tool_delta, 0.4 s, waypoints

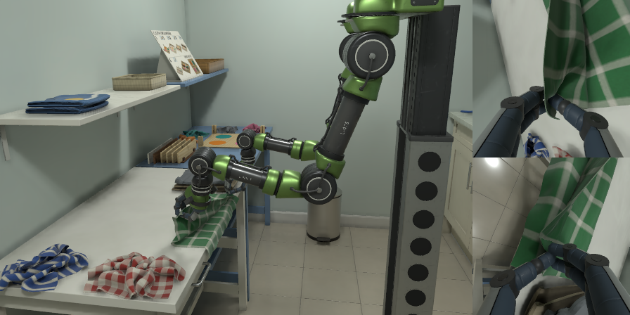R -42 621 1637, -57 79 -24, -73 -61 -31, 0, tips 0 -3 141, 12 5 144, -12 6 145. L -195 548 1262, -53 66 54, 46 75 -47, 0, tips 0 4 145, 12 -2 147, -12 -5 147. Base. Camera 1451, -1 28 96, 100 3 0

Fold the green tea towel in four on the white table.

R500500500t500516491i500488493m500485493 L485488528504500500501t500474484i500521488m500522488 B500500500
